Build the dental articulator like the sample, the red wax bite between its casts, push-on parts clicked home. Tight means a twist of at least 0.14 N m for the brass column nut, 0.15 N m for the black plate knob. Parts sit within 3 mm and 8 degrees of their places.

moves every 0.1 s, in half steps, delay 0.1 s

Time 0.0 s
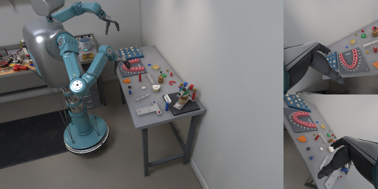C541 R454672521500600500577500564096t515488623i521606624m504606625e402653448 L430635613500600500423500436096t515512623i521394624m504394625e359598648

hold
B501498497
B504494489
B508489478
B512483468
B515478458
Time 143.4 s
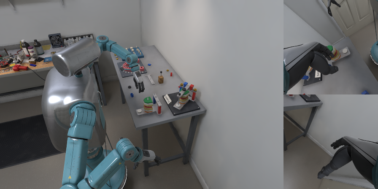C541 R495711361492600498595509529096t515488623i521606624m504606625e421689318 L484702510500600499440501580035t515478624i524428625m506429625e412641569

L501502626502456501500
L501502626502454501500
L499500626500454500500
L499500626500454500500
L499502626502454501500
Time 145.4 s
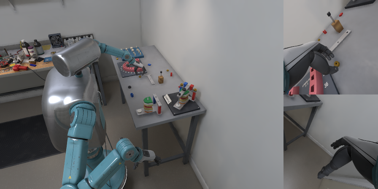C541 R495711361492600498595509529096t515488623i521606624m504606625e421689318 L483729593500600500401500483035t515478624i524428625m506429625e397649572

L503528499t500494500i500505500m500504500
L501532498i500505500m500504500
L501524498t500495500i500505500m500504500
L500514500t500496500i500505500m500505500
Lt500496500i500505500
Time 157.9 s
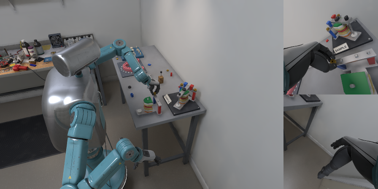C541 R495711361492600498595509529096t515488623i521606624m504606625e421689318 L512709500500600500411500454013t516467624i524439625m506438625e450637545

L499500502499606502500t501484495i498507498
L501500503498596499500t501483494i498509498e454496543
L499500502498584499500t501481493i498510497m500509496e472480521
L500500500498576499500t501482494m500509497
L502500501500570500500t501483494i499509497m500508497
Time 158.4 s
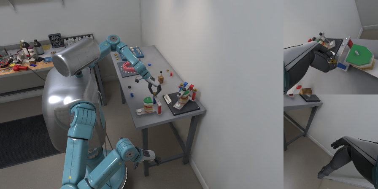C541 R496711361492600498595509529096t515488623i521606624m504606625e421688318 L512709500500600500406500535013t515466624i523438625m506438625e439634554

L502500501500564500500t501484495
L504500502500560500500t501485495i499508497m500507497e498546510
L502500501500564500500t501486495e500578511
L502500501500576500500i499506498e510592498
L502500501500586500500m500506498
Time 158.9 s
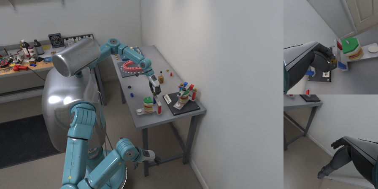C541 R495711361492600498595509529096t515488623i521606624m504606625e421689318 L512709500500600501442499582013t516467624i524439625m506439625e440647555

L502500501498594499500t501484495
L502500501500602500500t501483494i498508497m500507497
L503500499500608500500
L501500498502606501500t501484495
L501498498502590501500t500483494i498509497m500508497e563492401
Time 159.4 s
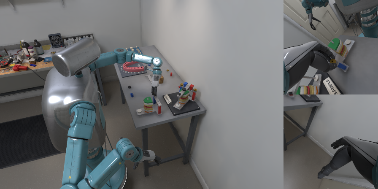C541 R495711361492600498595509529096t515488623i521606624m504606625e421689318 L513709500500600499529500596013t516466624i524438625m506438625e455655537

L501498498502568501500t500482493i498510497
L501498498502540501500
hold
Lt501482494i499509497
hold
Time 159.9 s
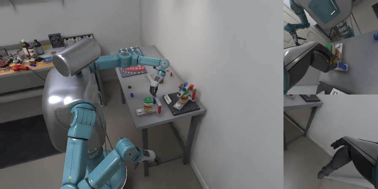C541 R495711361492600498595509529096t515488623i521606624m504606625e421689318 L513709500500600499558501582013t516466624i524438625m506438625e462654526

Lt500486496i499507498m500506498
Lt500495498i499503499m500502499
L499498497t500500499i499499500m500499500
Lt500501500i499498500m500499500
L500496500t500501500i500498500m500498500
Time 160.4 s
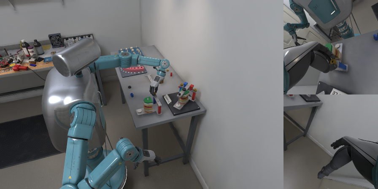C541 R495711361492600498595509529096t515488623i521606624m504606625e421689318 L513709500500600500558500582017t516469624i524437625m506437625e462654526

L500492500500498500500t500501500i500497500m500497500
L500490500500492500500t500503500i500496500m500496500
L500488500500474500500i500498500
L499490502500452500500i500499500e470490561
L498494504500428500500t500502500i500499500m500499500e451490586
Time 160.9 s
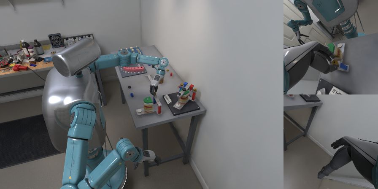C541 R496711361492600498595509529096t515488623i521606624m504606625e421689318 L513706500500600500542500591024t516472624i524434625m506433625e458652533

L499498502500408500500
L497500501500396500500
L498498499498394499500e427480580
L498498499498404499500
L500500500498414499500t500501500e459452535
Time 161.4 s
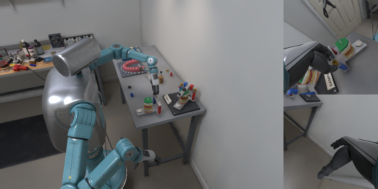C541 R495711361492600498595509529096t515488623i521606624m504606625e421689318 L512706500499600501457499590026t515473624i524433625m506433625e442648554

L500502500500420500500
L498500499500426500500
L499500497498432499500e494454500
L500500500498434499500
L498500499500428500500e510474487
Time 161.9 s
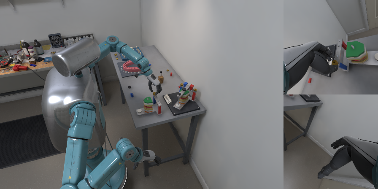C541 R495711361491600498595509529096t515488623i521606624m504606625e421689318 L512706500500600500411500545027t515474624i524433625m506433625e438636555

L501498498500424500500
L503498499501416498500
L503500499500406500500e542502463
L503498499498398499500
L501498498501394498500e557498437
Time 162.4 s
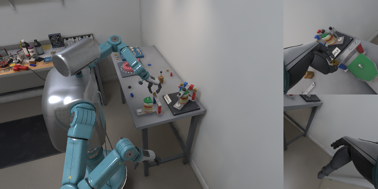C541 R495711361491600498595509529096t515488623i521606624m504606625e421689318 L512706500500600500405499468027t515474624i524433625m506433625e446635548

L501500498500394500500
L501500498500394500500
L501504498502402501500e548516427
L501508498502416501500
L501512498500438500500
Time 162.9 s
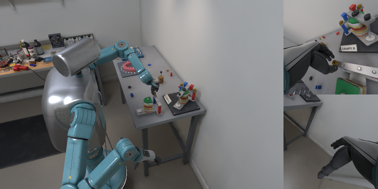C541 R495711361491600498595509529096t515488623i521606624m504606625e421689318 L513706499500600500466500406027t515474624i524433625m506433625e460638530

L500514500500468500500
L500512500500490500500
hold
L500502500500500500500
hold
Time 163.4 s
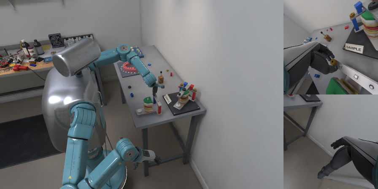C541 R495711361492600498595509529096t515488623i521606624m504606625e421689318 L513709499500600500481500402027t515474624i524433625m506433625e461641527

hold
Lt500496500i500504500m500505500
L499500502
Lt500496500i500504500
L499500502500504500500t500496500i500504500m500503500
L500500500500520500500t500499500i500501500m501500500
L500500500500540500500t501484495i499507498m500507497
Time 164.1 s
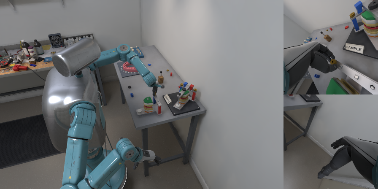C541 R495711361492600498595509529096t515488623i521606624m504606625e421689318 L512709500500600500478500403017t516470624i524437625m506438625e461640528

L500500500500570500500t503469486i497515494m499515492e475478544
L499500502500594500500t504463481i497519492m499518490
L499498502500606500500t503467484i497517493m499516492e449480574
L501498503500610500500
L501498503499610502500t502470486i497516494m498515493e437492573
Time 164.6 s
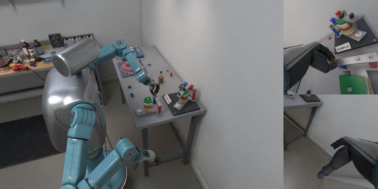C541 R495711361492600498595509529096t515488623i521606624m504606625e421689318 L512709500500600500417500444012t517466623i524439625m506440624e450636544

L499498502498608499500t501474489i498514495m500512495
L499498502498596499500t500478491i499512496m501510496e454492542
L499500502500586500500t499481493i499510497m501508497e473474519
L500500500499578502500t498485495i499508497m500507497
L500500500497568501500t497488496i498507498m500506498
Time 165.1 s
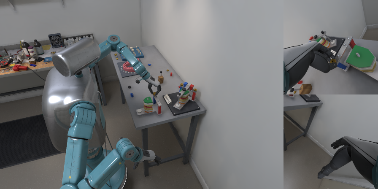C541 R496711361491600498595509529096t515488623i521606624m504606625e421689318 L512709500500600501404499529012t517466623i524438625m506439625e440632553

L502500501498560499500t498490497m500506498
L502500501501558498500t499489496m500507497e496552514
L502500501500566500500t500486495i499508497e499580513
L501500503500576500500t500484495m500508497e508594501
L499500502500584500500t500481493i499509497m500509496e523584481
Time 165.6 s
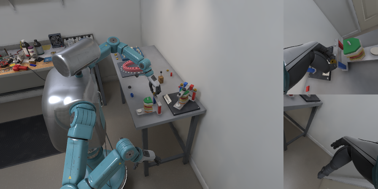C541 R495710361492600498595509529096t515488623i521606624m504606625e421689318 L512709500499600500436500577013t516467624i524439625m506440625e440646555

L501500503500594500500t500479493i498510497m500510496
L502500501500604500500
L500500500501608498500t500481493
L500500500501608498500t500483494i498509497m499509496
L500500500500592500500t499486495i498508497m499508497
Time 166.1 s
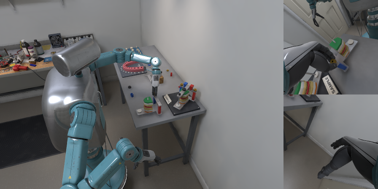C541 R496711361492600498595509529096t515488623i521606624m504606625e421689318 L513709500500600499519501598013t516467624i524439625m507439625e455655537

L500500500502568501500t499488496i498507498m499507497
L500498500503540499500t499488496i499506498
Lm500506498
hold
Lt499486495
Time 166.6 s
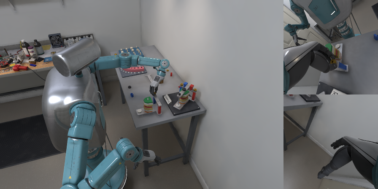C541 R496711361492600498595509529096t515488623i521606624m504606625e421689318 L513709500500600498558501581013t516468624i524439625m506440625e462655526

Lt500489497i499505499m500505498
Lt500496499i500502499m500502499
L500498500t500501500i500499500m500499500
Lt500501500
L500498500t500502500i500498500m500498500
L500494500502496501500t500502500i500498500m500498500
L500488500502490501500t500504500i500496500m500496500e496486514
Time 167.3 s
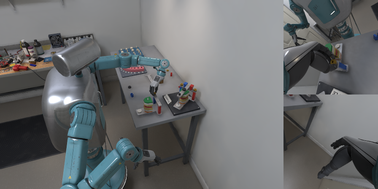C541 R495711361492600498595509529096t515488623i521606624m504606625e421689318 L513709500500600500558500581018t516470624i524437625m506438625e461655526

L500486500500474500500t500503500m500495500
L499490502500452500500i500497500
L499496502500424500500
L499498502500402500500t500501500e430498599
L497498501498390499500
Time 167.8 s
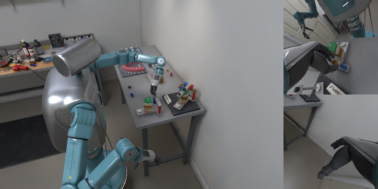C541 R496711361492600498595509529096t515488623i521606624m504606625e421689318 L513706500500600501518499598026t515473624i524433625m506432625e451653543

L498498499499388497500e425476581
L498500499498398499500e441460558
L500500500498412499500
L500500500498420499500
L499500497498426499500e486452507
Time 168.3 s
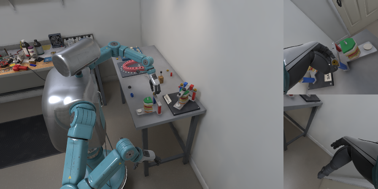C541 R495711361491600498595509529096t515488623i521606624m504606625e421689318 L512706500500600501433499575026t515474624i524433625m506432625e438644557

L499500497498430499500
L499500497500430500500
L498500499499422502500e514484487
L502498501500412500500
L503498499501404498500
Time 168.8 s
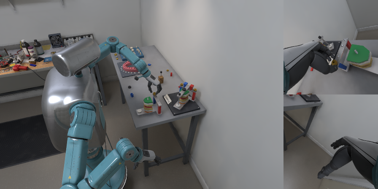C541 R495711361492600498595509529096t515488623i521606624m504606625e421688318 L512706500499600500401499516026t515474624i524433625m506432625e440637554

L503500497501394498500e553502451
L503500499500388500500
L503500499500386500500
L501502498500392500500e559512423
L499506497502410501500
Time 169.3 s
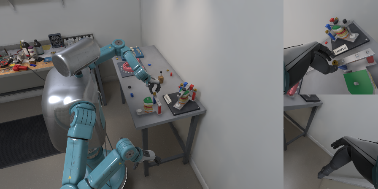C541 R495711361492600498595509529096t515488623i521606624m504606625e421689318 L513706500500600499431500428026t515474624i524433625m506432625e455640538

L499510497502434501500
L500514500500464500500
L499514502
L500508500500498500500
hold
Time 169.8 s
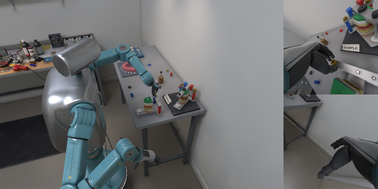C541 R495711361492600498595509529096t515488623i521606624m504606625e421689318 L512709500500600500465500406026t515474624i524433625m506432625e459643531

hold
hold
Lt500496500i500504500m501504500
Lm501505500
Lt500496500i500504500m500505500
Lt500496500i500504500m500504500
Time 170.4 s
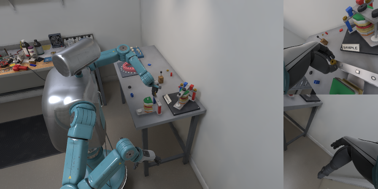C541 R495711361492600498595509529096t515488623i521606624m504606625e421689318 L513709499500600500465500406020t515471624i524436625m507436625e459643531

Lt500499500i499500500m500501499
Lt501484495i498507498m499508496
Lt503469486i497515494m499516492
Lt504464482i497518492m499518491
Lt503468485i498516494m499517492
Lm499518492
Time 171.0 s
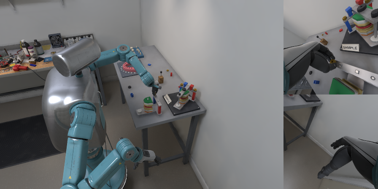C541 R496711361492600498595509529096t515488623i521606624m504606625e421689318 L513709499500600500465500406012t517466623i524440624m506438625e460643531

L497500501500506500500t502470486
L497500501500524500500t501473488i497512496m499516493
L499500502500550500500t500477491i497509497m499513495
L498500504499578502500t499482493i498507497m499511495e463478556
L497500503499596502500t498486495i499506498m500509497
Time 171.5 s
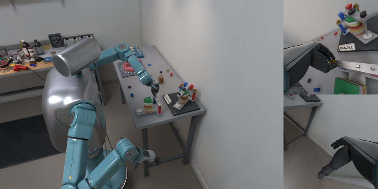C541 R496711361492600498595509529096t515488623i521606624m504606625e421689318 L513709499500600500436500423012t517466623i524440625m506438625e455641538

L498500504500602500500t498488496i499504499m500508497
L498500504500604500500e441494568
L498502504500606500500
L498502504498602499500i499505498e451492544
L498502504498588499500t498485495i499506498m500509496e464482528
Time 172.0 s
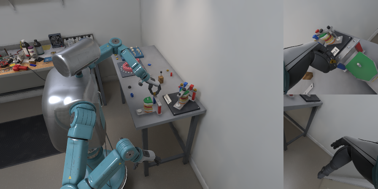C541 R495711361492600498595509529096t515488623i521606624m504606625e421689318 L512709499499600500400499506013t517467623i524440625m506438625e441638553

L498502504500578500500t498483494i499507498m500510496
L501502503500572500500t498481493i498508497m499511495
L503500503500566500500m499512495
L503500503498564499500
L503500503500566500500e500566506
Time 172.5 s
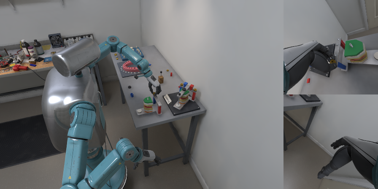C541 R495711361492600498595509529096t515488623i521606624m504606625e421689318 L512709500500600500424499564012t516467623i523441624m506439625e439639555

L503500503500576500500t498480493e511592494
L503500503498586499500
L503500503498596499500
L506500502500602500500t497482493i499507498m500511495
L506500500500604500500t497483494i499506498
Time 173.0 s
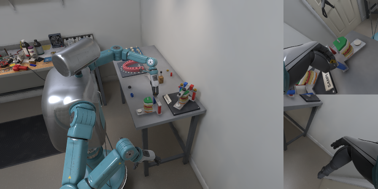C541 R495711361492600498595509529096t515488623i521606624m504606625e421688318 L512709500500600501492499600012t516467624i524440624m506438625e448655547

L504500500500604500500t497484494m500510496
L501500498500590500500t497485495e565492402
L502500496500570500500i499505498
L502500496500542500500t497485495
L501500498500518500500i499504499m500509496
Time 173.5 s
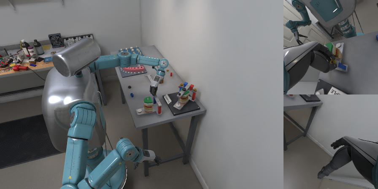C541 R495711361492600498595509529096t515488623i521606624m504606625e421689318 L513709500500600500558500582013t516467624i524441624m506439625e461654526

hold
hold
L503498497t498487496m500508497
Lt499495499i500502500m500503499
Lt500501500i500499500m499500500
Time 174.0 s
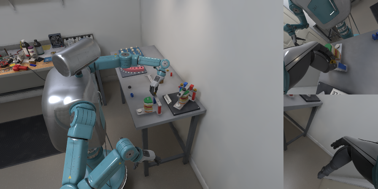C541 R495711361492600498595509529096t515488623i521606624m504606625e421689318 L513709500500600500559500581014t515468624i524440625m506438625e462654525

Lt500501500m500499500
L502494496500496500500t500501500i500498500m500498500
L501488498500490500500t499502500i500498500m500498500
L501486498500472500500t499503500i500496500m500496500
L500488500500450500500t500503500e468494565
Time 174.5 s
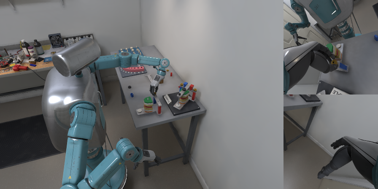C541 R496711361492600498595509529096t515488623i521606624m504606625e421689318 L513707500500600500551500586020t515471624i524437625m506435626e460653528

L499496502500422500500i500497500e446496592
L498498504500398500500i500498500
L497500503500388500500t500501500i500498500m501499500
L497500501498388499500e425478581
L498500499498400499500e444458555
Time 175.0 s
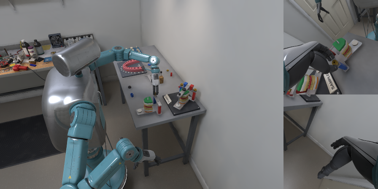C541 R495711361492600498595509529096t515488623i521606624m504606625e421689318 L513706500499600501467498594026t515474624i524433625m506432626e444651552

L498498499498414499500
L499500497498422499500
L501500498498426499500e489452506
L500500500498428499500
L499500497500430500500e506466492
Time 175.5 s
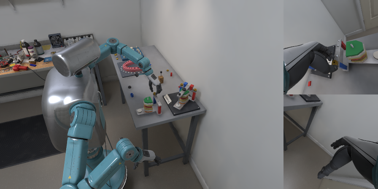C541 R495711361491600498595509529096t515488623i521606624m504606625e421689318 L513706500500600500413500549026t515474624i524433625m507432626e438639556

L499500497500424500500
L503498499500414500500
L503498499499406497500
L503500499501396498500e551498452
L503500499500388500500
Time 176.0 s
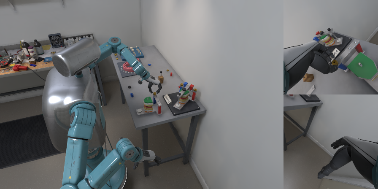C541 R495710361492600498595509529096t515488623i521606624m504606625e421689318 L513706500500600500404500473026t515474624i524433625m507432626e446638549

L503498499500386500500
L500502500500392500500e559512423
L498508499502410501500
L499512497502434501500
L499514497500464500500
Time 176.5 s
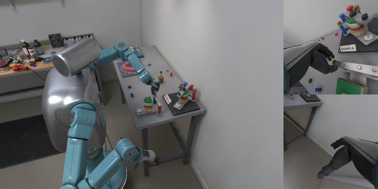C541 R495711361491600498595509529096t515488623i521606624m504606625e421689318 L513707500500600500458500409026t515474624i524433625m507432626e459641532

L500512500
hold
hold
hold
L500502500t500495500i500503500m500505499
L501502503i500504500
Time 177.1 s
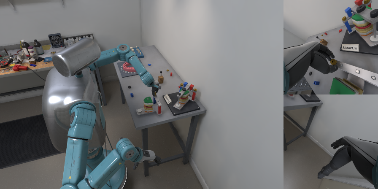C541 R495711361492600498595509529096t515488623i521606624m504606625e421689318 L513709499501600500463500407025t515473624i524433625m507433625e459642531

Lt500495500m500505500
L500500500500502500500t500497500i500504500m500504500
L500500500500518500500t500493498i499502499m500503499
L500500500500540500500t502477491i498510497m499510495
L500500500500568500500t503467484i497514494m499515492e469480548
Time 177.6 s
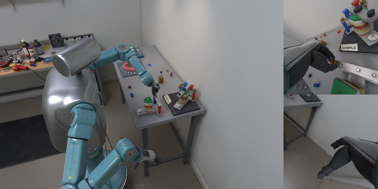C541 R495711361492600498595509529096t515488623i521606624m504606625e421689318 L513709500500600500450500413014t516467624i523438625m506438625e458642534

L501498503500590500500t502475489i498511496m499512494
L501498503500600500500t502473488i498513495m499513494
L501498503500602500500t502471486i498515494m499514493e443492567
L501498503500604500500t502470486
L501498503498602499500t502472487i498513495m501512494e446490551
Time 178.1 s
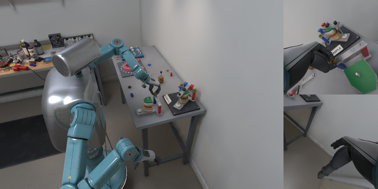C541 R495711361492600498595509529096t515488623i521606624m504606625e421689318 L513709500500600501402500483012t516465623i523438624m505440624e445639550

L501498503498590499500t501474488m501511495
L501498503498578499500t501476490i498512496m501510496e479480515
L500498500499572502500t501477490i499511496
L502498501500566500500t501478491m500510496
L502498501501564498500t500480492i498510497m499510496
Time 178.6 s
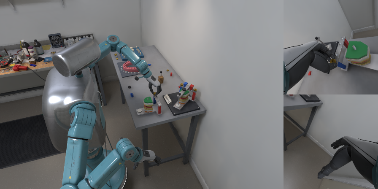C541 R496711361492600498595509529096t515488623i521606624m504606625e421689318 L513709500499600500414499552012t516466623i524438624m506439624e439636555

L503498499500564500500t500481493i498509497m499509496e502560505
L503498499500572500500t500482493i498508497m500508496e506584500
L500498500500582500500t500482493
L500498500500592500500
L501498498500598500500t500479492i498511497m499510496
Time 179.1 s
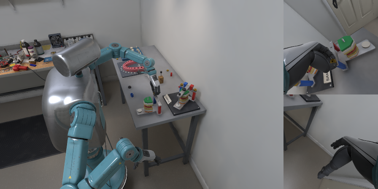C541 R495711361492600498595509529096t515488623i521606624m504606625e421689318 L513709501500600501467499594013t516466623i524438624m506438624e444652552

L501500498500602500500t501475490i498513496m499512495
L501498498500604500500t501474488m499513494
L499498497500594500500t501473489i498515495m500514494e568494401
L499498497502576501500t501475490i498514496m500513495
L499498497503552499500t501476490i497512496m500512495
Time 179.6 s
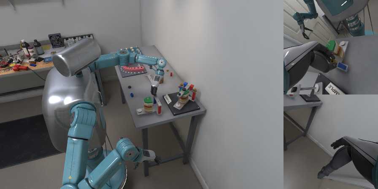C541 R496711361492600497595509529096t515488623i521606624m504606625e421688318 L513709500500600499548501588012t514466624i525440625m506439624e460654529

Lt502479492i497509497m500510496
L500500500502508501500t501483494i498506497m500507497
Lt501487496i499505498m500505498
Lt501489497i499504499m500504498
Lt501490497
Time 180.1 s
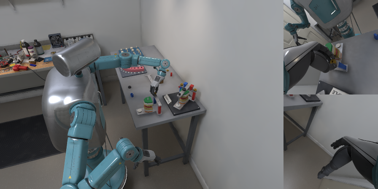C541 R496711361492600498595509529096t515488623i521606624m504606625e421689318 L513709500500600499557501582013t514467624i524439625m506439625e462654524

L498498499503500499500t500494498i500502499m500502499
L501498498t500499500i500500499m500501500
L501498498t500501500i500499500m500499500
Lt500501500i500498500m500498500
L500496500500498500500t500501499i500498500m500497500
